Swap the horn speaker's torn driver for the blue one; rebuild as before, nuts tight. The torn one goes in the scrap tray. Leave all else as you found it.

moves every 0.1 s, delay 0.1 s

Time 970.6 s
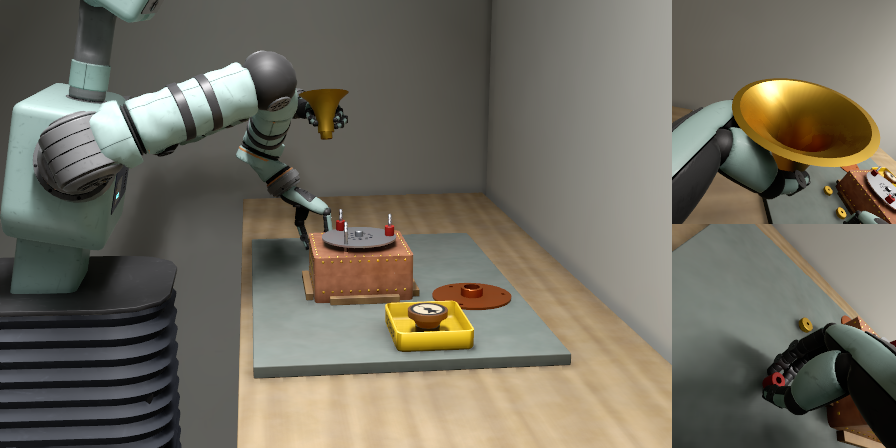C515 R488618684500600500597500475007t513528604i520549605m505547605e471536625 L493572744509531405400500490028t512481604i520442605m505440605e397585791

R501462486500499499500
R504457475
R507456465
R510461455t500510497i498494498
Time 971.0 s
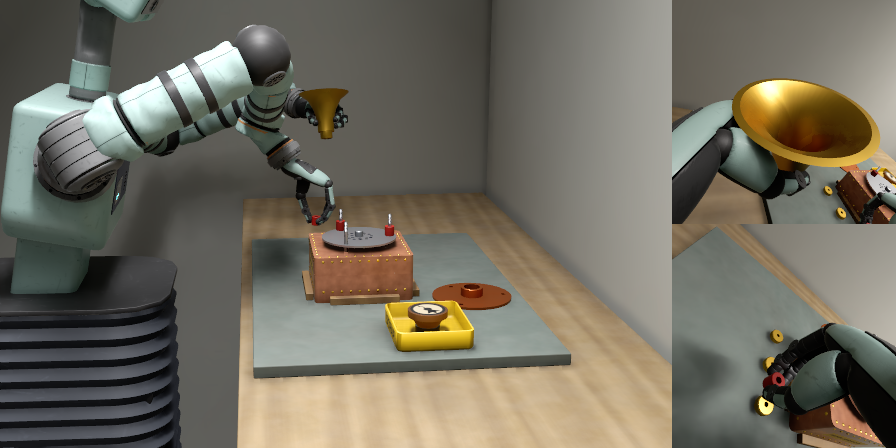C515 R489604678501600500597499476007t513528604i520549605m505547605e469526617 L493571744509531405400501490028t512481604i520442605m505440605e397585791

R512467449500501499500
R512473445
R512480443
R512487442499500499500
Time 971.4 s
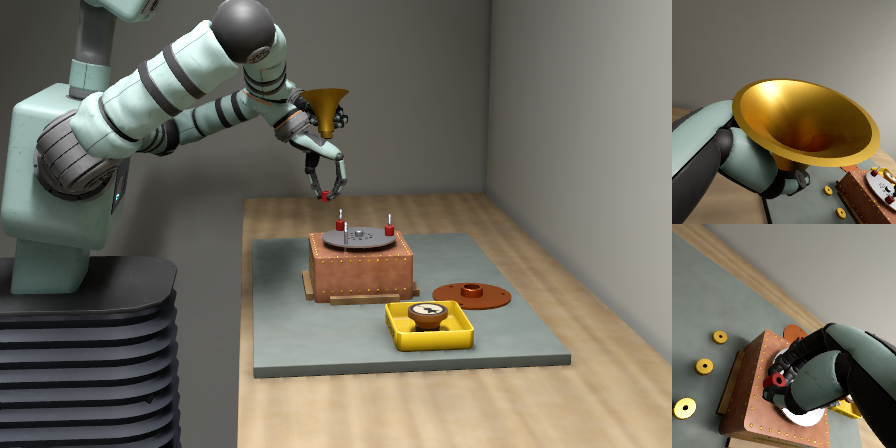C515 R496589654502600501597498475008t513528604i520549605m505547605e463516587 L493571744509531405400500490028t512481604i520442605m505440605e397585791

R512493445
R510499454
R508504464
R505509476
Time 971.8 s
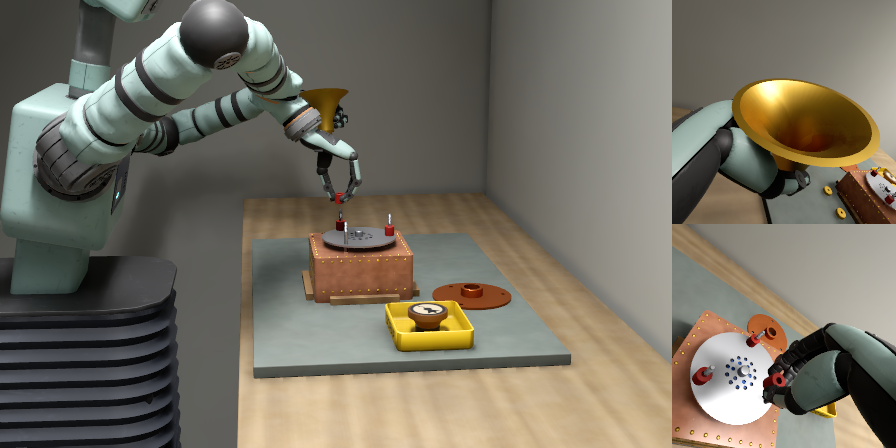C515 R501587632503600501597497476008t513528604i520549605m505547605e457518568 L493571744509531405400501490028t512481604i520442605m505440605e397585791

R502512486
R500508493
hold
hold
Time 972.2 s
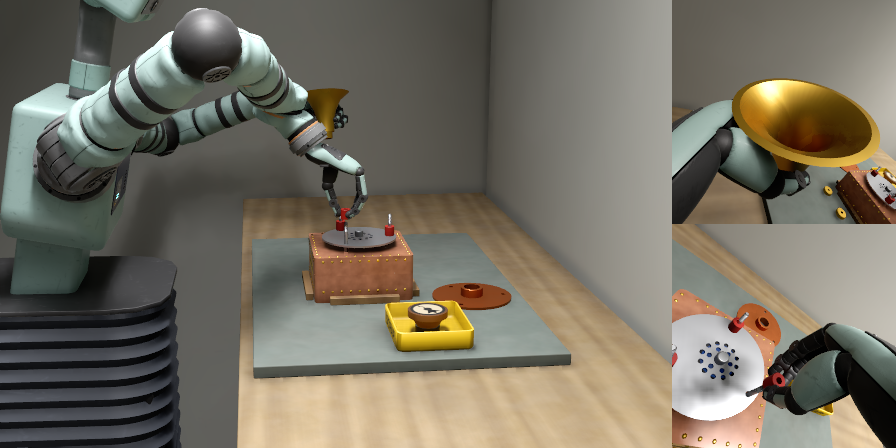C515 R502591627503600500597497476008t513528604i520549605m505547605e457521565 L493572744509531405400500490028t512481604i520442605m505440605e397585791

hold
R499498500500500498500
R499499500501500497500
R498501499
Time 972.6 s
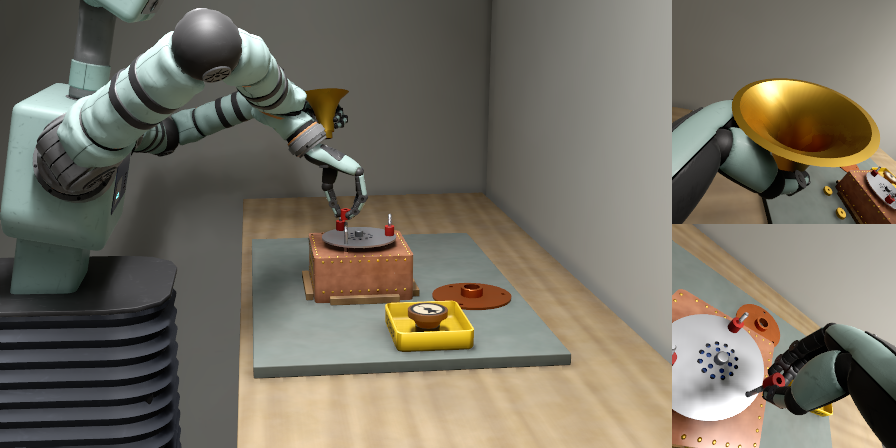C515 R502591627505600501597495475008t513528604i520549605m505547605e457520565 L493571744509531405400500490028t512481604i520442605m505440605e397585791

R498502499
R499503499t499510497i499493497m501496498
R499503499
R499503499
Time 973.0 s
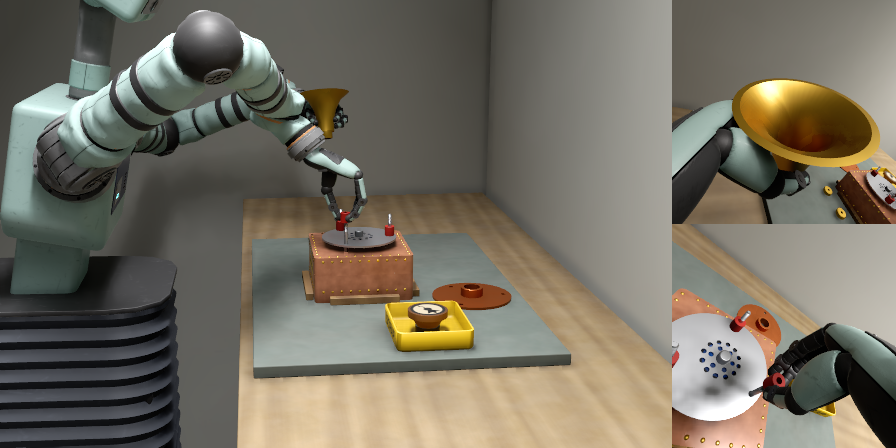C515 R502593627505600501597495475008t511528604i520548605m506548605e458521566 L493571744509531405400500490028t512481604i520442605m505440605e397585791

R499504499
R499504499
R499503499t502510497
hold
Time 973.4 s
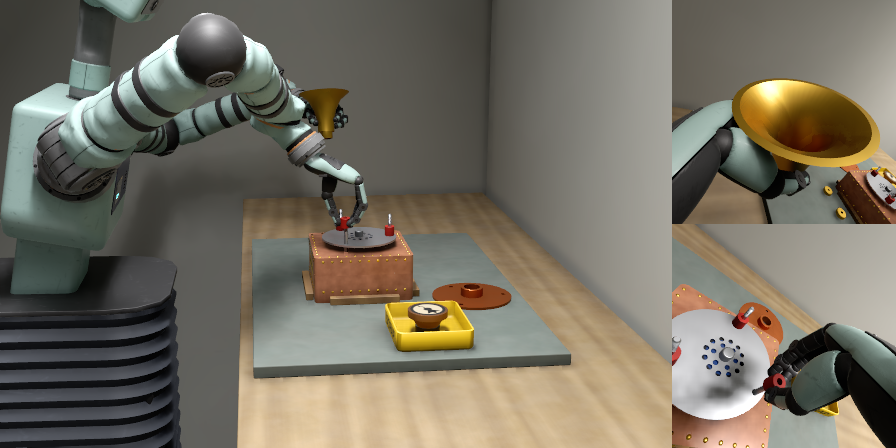C515 R503595627505600501597495475008t511528604i520548605m506548605e459522566 L493571744509531405400500490028t512481604i520442605m505440605e397585791

hold
hold
R498500500t503510497m499494498
R498500501499500501500
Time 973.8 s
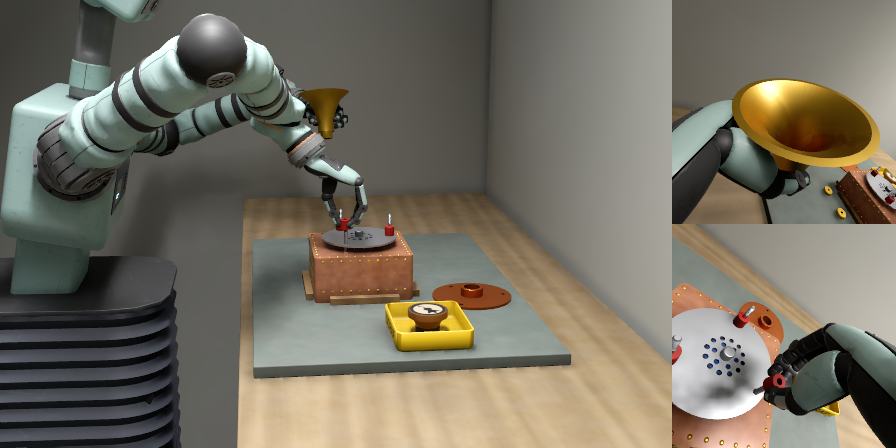C515 R502595627505600501597495475008t511528604i520548605m506548606e459522566 L493571744509531405400500490028t512481604i520442605m505440605e397585791

R498500500
R498500500
R499500499
hold
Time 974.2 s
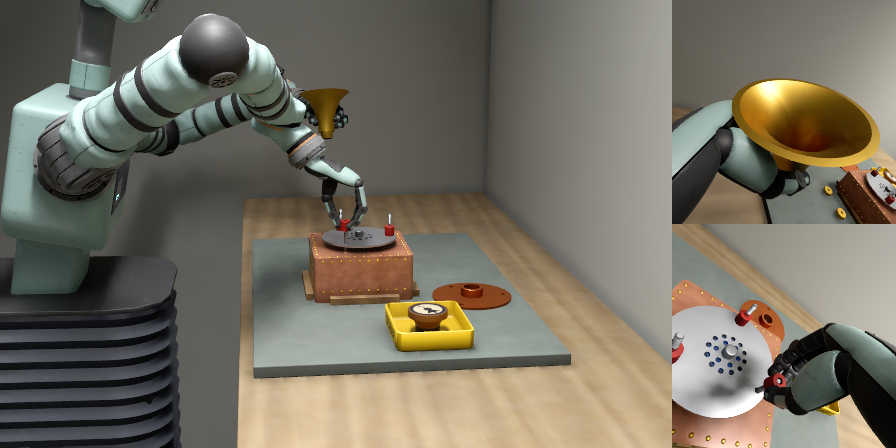C515 R502596627504600500597496475008t512528604i520548605m505548606e459522567 L493571744509531405400500490028t512481604i520442605m505440605e397585791

R499499499
R499500499
hold
R499500499
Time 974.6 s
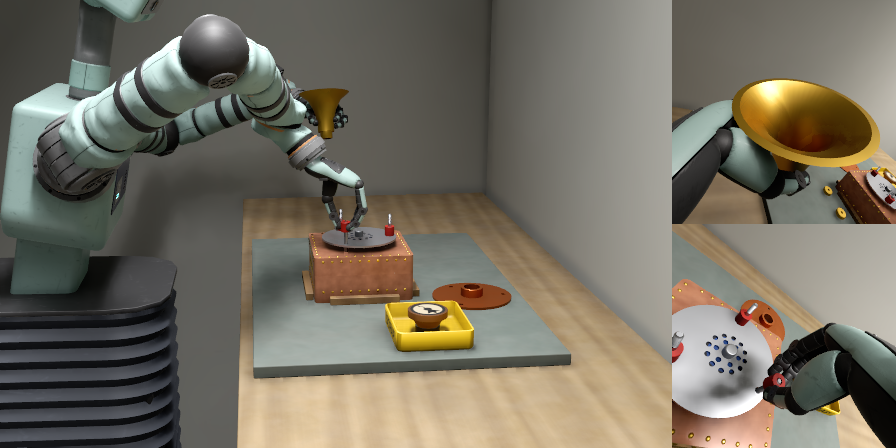C515 R502596627504600500597496476008t512528604i520548605m505548606e459522567 L493571744509531405400500490028t512481604i520442605m505440605e397585791

R499501499
R498501500
R498501500
hold
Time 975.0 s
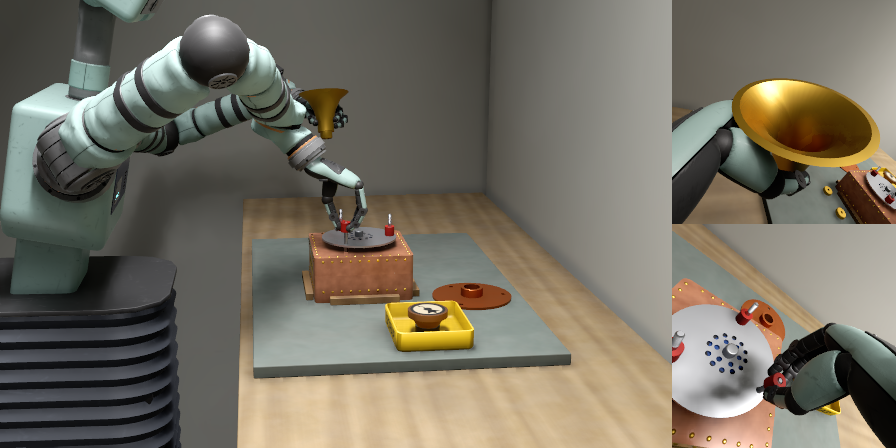C515 R502596627505600500597496475007t512528604i520548605m505548606e459523567 L493571744509531405400500490028t512481604i520442605m505440605e397585791

hold
R498499499
R499497499
R499496500
R498495500
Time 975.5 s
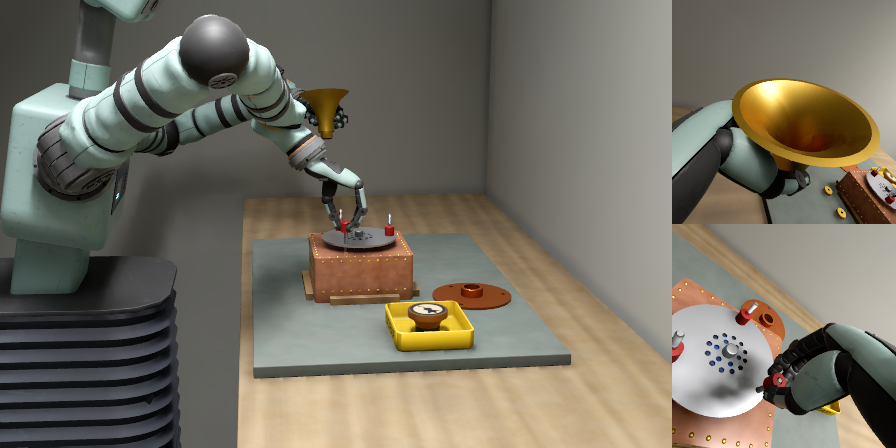C515 R502596627504600500597496475008t512528604i520548605m505548606e459522567 L493572744509531405400500490028t512481604i520442605m505440605e397585791

hold
hold
Rt503510497m500494497
hold
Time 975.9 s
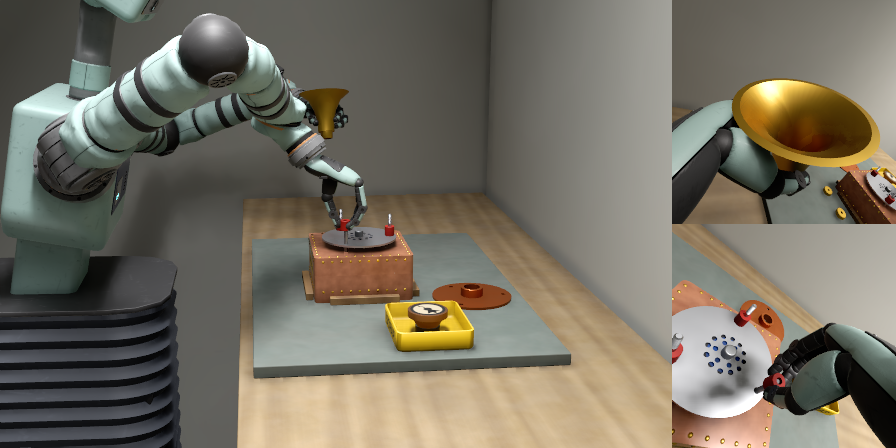C515 R502595627504600500597496475008t512528604i520548605m505548606e459522567 L493571744509531405400500490028t512481604i520442605m505440605e397585791

hold
hold
R498497501501500500500
R498498500
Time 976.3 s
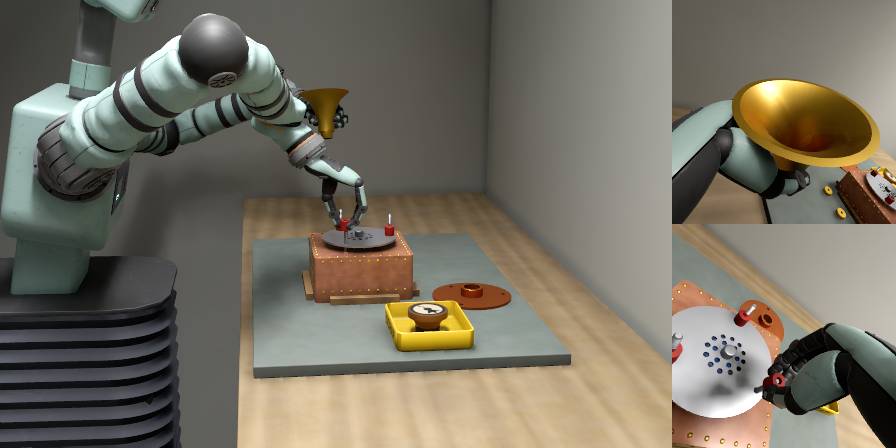C515 R502595627504600500597496475008t513528604i520548605m506548606e459522566 L493571744509531405400500490028t512481604i520442605m505440605e397585791

R499499500
R499500500
R499500499
R500500499
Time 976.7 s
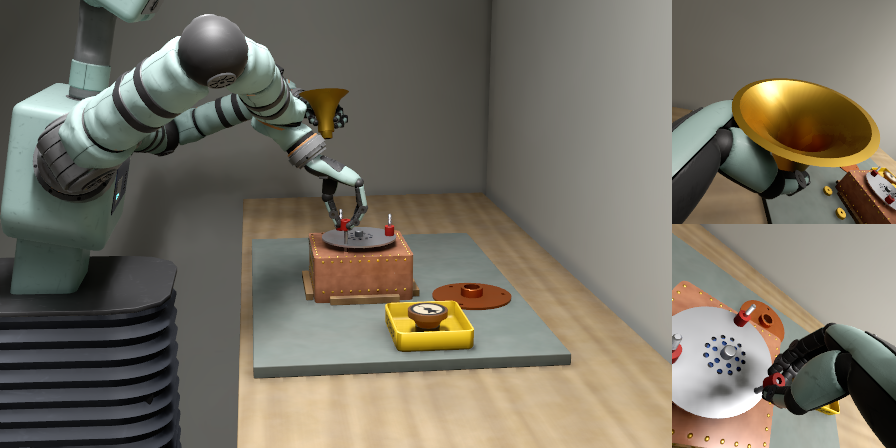C515 R502596627504600501597496475008t513528604i520549605m506548605e459522566 L493571744509531405400500490028t512481604i520442605m505440605e397585791

R500500499
R500500499
R499501499
hold
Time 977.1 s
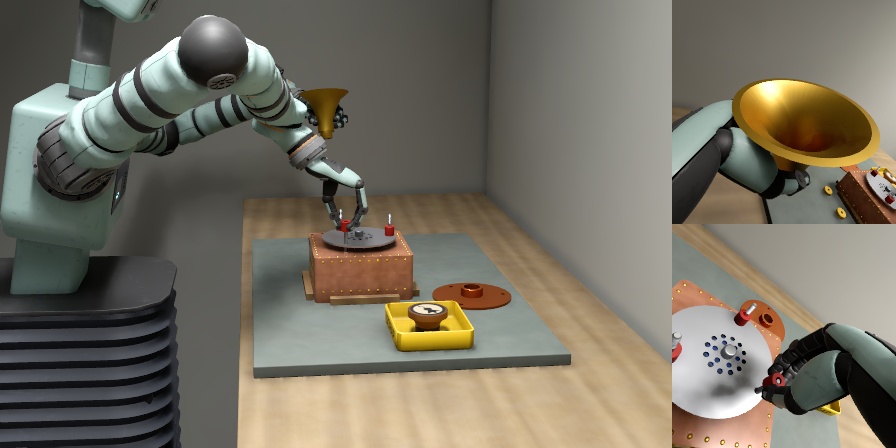C515 R503596627504600501597496475008t514528604i520548605m506547605e459523566 L493571744509531405400500490028t512481604i520442605m505440605e397585791

R498500500
Rt500510497
hold
R499500500
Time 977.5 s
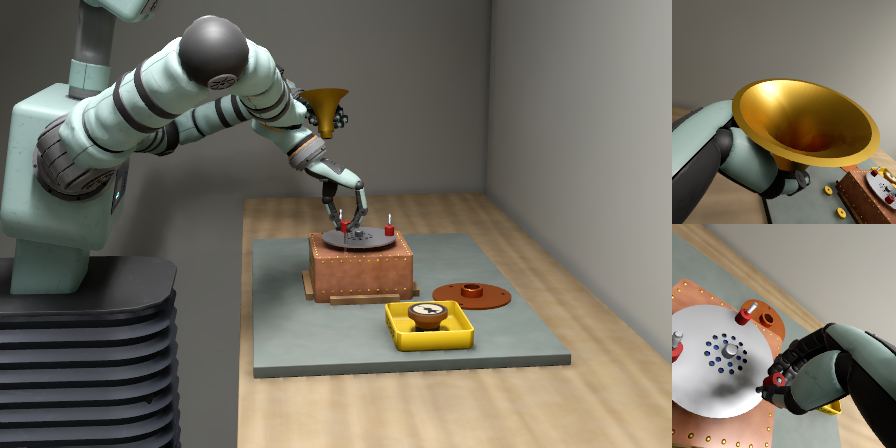C515 R503596627504600501597496475008t513528604i520549605m506547605e459523566 L493571744509531405400500490028t512481604i520442605m505440605e397585791

hold
hold
R499498500
R499497500
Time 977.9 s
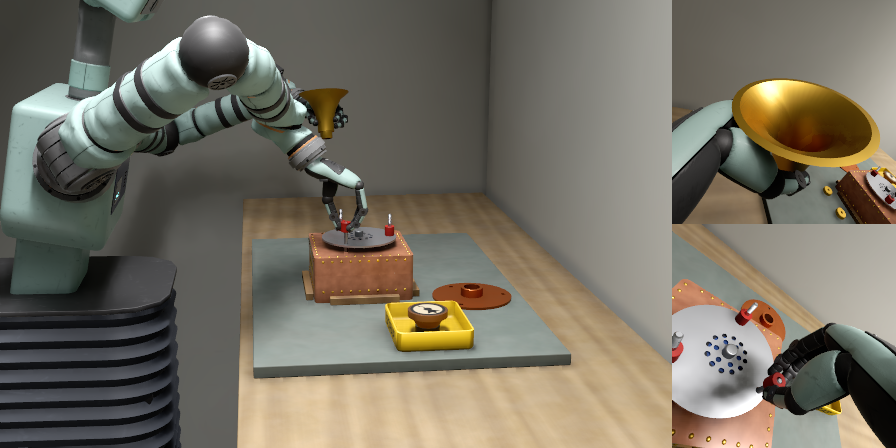C515 R503596627504600501597496475008t513528604i520548605m506548605e459523566 L493571744509531405400500490028t512481604i520442605m505440605e397585791

R499495499
R498494499
R498496500
hold
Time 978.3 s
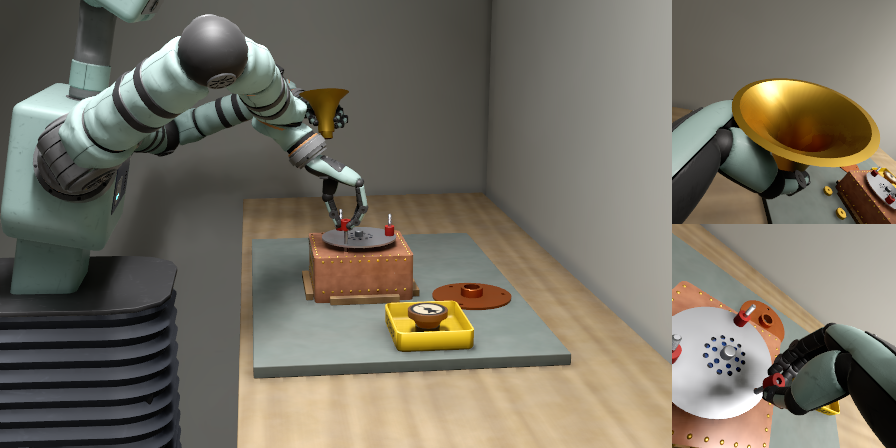C515 R502595627504600501597496475008t513528604i520548605m506548605e459522566 L493571744509531405400500490028t512481604i520442605m505440605e397585791

R499498500
Lt503487497
hold
R498499500501500500500
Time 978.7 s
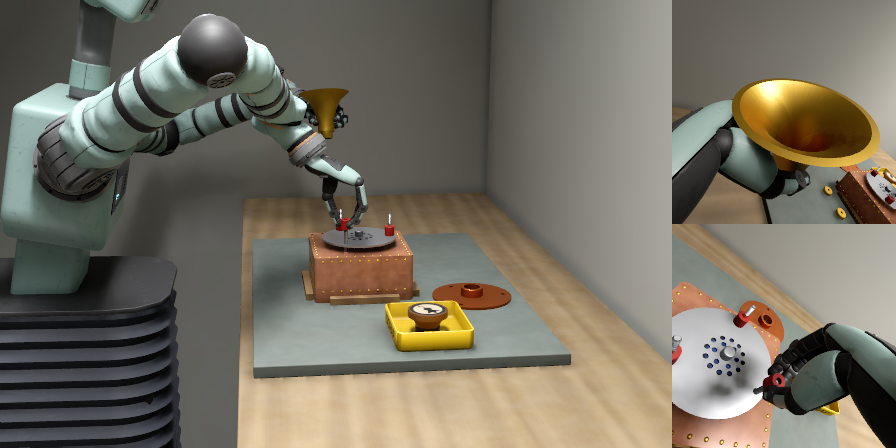C515 R503595627504600501597496475008t513528604i520548605m506548605e459522566 L493571744509531405400500490028t513481604i520442605m505440605e397585791

R498499500502500500500
R498499500
R498500500
R499500500 Lt500487497
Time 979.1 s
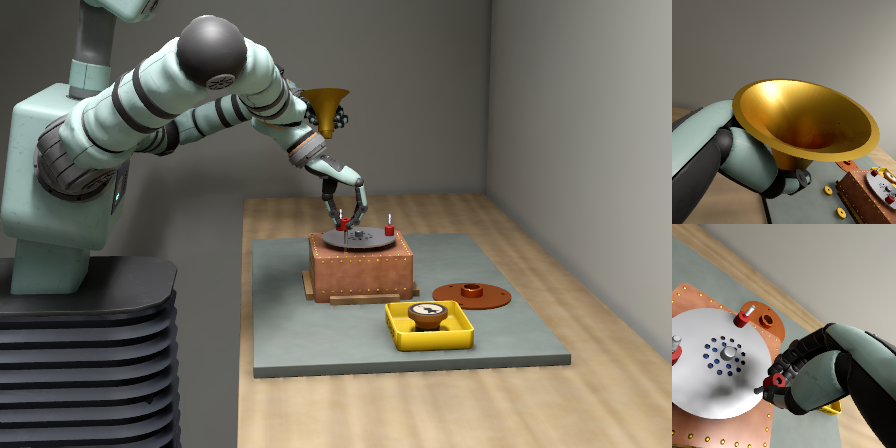C515 R502595627504600502597497475008t512528604i520548605m506548605e459523565 L493571744509531405400500490028t514481604i520442605m505440605e397585791

R499500500
R500500499
R500501499
hold
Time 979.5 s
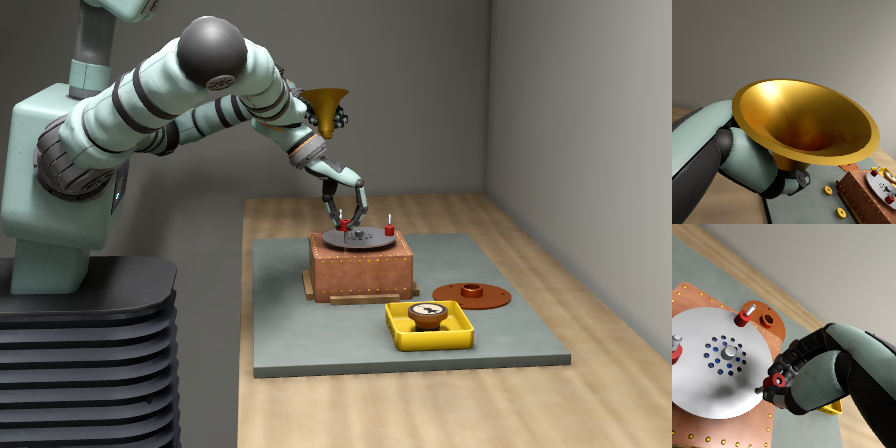C515 R503596627504600502597497475008t512528604i520548605m506548605e459523565 L493571744509531405400500490027t513481604i520442605m505440605e397585791

R499500499
R498501499
hold
hold
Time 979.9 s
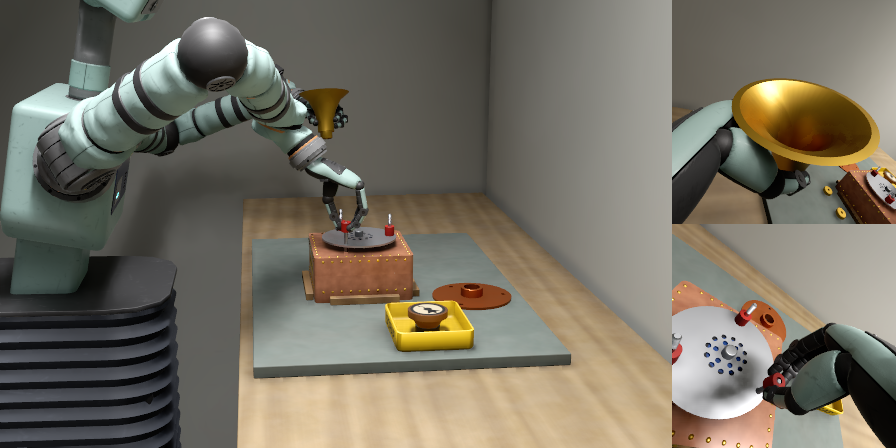C515 R503596627504600502597496475008t512528604i520548605m506548605e459523565 L493571744509531405400500490027t513481604i520442605m505440605e397585791

hold
R498499500
R498497500
R499495499
